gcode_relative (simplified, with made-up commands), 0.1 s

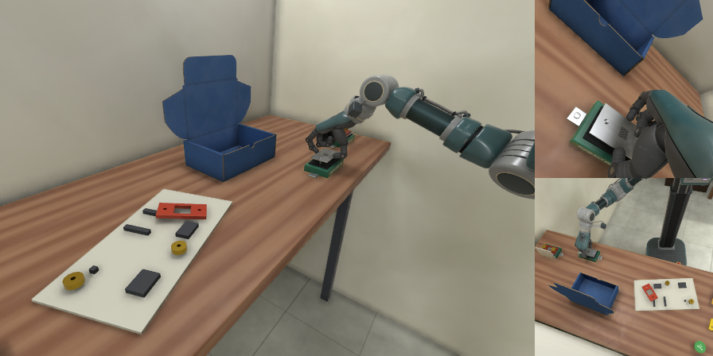R 433 -573 34, -1 -4 -100, 97 -25 0, 27, tips 16 18 107, 16 76 108, 6 44 66, -10 40 60, -21 40 54. Base. Camera 346 188 345, 28 -84 -46, -94 -34 5

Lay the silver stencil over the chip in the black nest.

G91 G1 X0.5 Y-0.3 Z-3.2 A0.0 B0.0 C0.0 S11.7
